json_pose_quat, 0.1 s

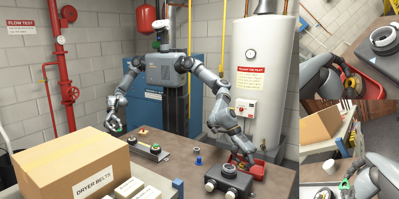R 634 8 933, 9 80 -60, 95 -24 -18, 11, tips 17 26 123, 25 62 125, 6 45 63, -14 43 56. L 575 676 886, 2 3 -100, -37 -93 -3, 10, tips 17 -27 107, 25 -63 109, 6 -44 67, -13 -41 59. Camera 1458 803 1443, -79 -54 -28, -55 83 -5
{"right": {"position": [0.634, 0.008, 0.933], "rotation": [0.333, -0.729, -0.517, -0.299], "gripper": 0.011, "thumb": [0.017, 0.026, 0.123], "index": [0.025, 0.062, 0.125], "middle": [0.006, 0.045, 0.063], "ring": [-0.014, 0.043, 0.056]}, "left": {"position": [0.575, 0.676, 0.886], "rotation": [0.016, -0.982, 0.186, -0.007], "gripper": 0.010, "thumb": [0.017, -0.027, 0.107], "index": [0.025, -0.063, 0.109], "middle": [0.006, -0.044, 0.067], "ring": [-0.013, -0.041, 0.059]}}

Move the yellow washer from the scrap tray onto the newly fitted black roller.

{"right": {"gripper": 0.000, "thumb": [0.018, 0.033, 0.122], "index": [0.024, 0.056, 0.123], "middle": [0.006, 0.045, 0.064], "ring": [-0.013, 0.043, 0.056]}, "left": {"position": [0.575, 0.669, 0.911], "rotation": [0.015, -0.980, 0.199, -0.008], "gripper": 0.000, "thumb": [0.017, -0.030, 0.106], "index": [0.024, -0.059, 0.107], "middle": [0.006, -0.044, 0.065], "ring": [-0.013, -0.042, 0.059]}}
